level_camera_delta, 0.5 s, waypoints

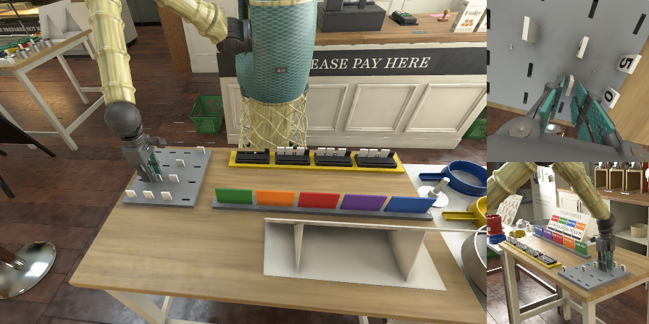R -346 559 540, 0 100 1, -10 1 -99, 23. Base. Camera 1408, -4 69 72, 100 6 0

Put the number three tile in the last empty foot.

R500502500499501500477 B500500500
